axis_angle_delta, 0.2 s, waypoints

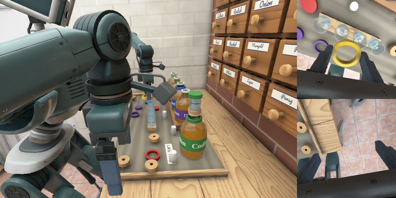R 310 -318 234, 0 0 -100, 0 -100 0, 110. L 353 196 160, 0 -1 -100, 18 -98 1, 55. Base. Camera 371 -546 443, -2 93 -38, 100 0 -5

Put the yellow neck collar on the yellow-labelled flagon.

right position: 0.0 0.0 0.0
left position: 3.5 3.7 2.4; rotation: 0.91 -0.39 -0.12 0.4; gripper: 5.1
base: 0.0 0.0 0.0
